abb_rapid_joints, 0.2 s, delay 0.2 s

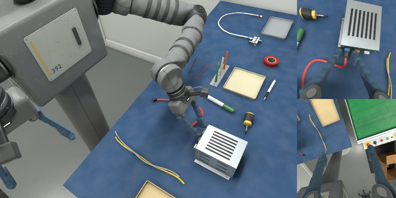R joints 112 61 -79 129 -112 135 -151, 342 -254 356, 0 0 -100, -10 -99 0, 124. L joints 58 44 -80 126 68 -107 117, 502 159 59, 52 3 -86, 7 -100 1, 27. Camera 678 -251 761, -45 46 -76, 79 61 -10
T_ROB_R: MoveAbsJ [112.2,61.2,-78.6,129.3,-111.7,135.1,-151.3], vmax, fine, tool0;
T_ROB_R: g_MoveTo 124.0;
T_ROB_L: MoveAbsJ [58.1,44.2,-80.2,126.1,67.5,-107.1,117.1], vmax, fine, tool0;
T_ROB_L: g_MoveTo 27.1;

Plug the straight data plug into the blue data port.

T_ROB_L: MoveAbsJ [59.5,44.8,-79.9,129.9,71.2,-111.3,120.9], vmax, fine, tool0;
T_ROB_L: g_MoveTo 37.1;
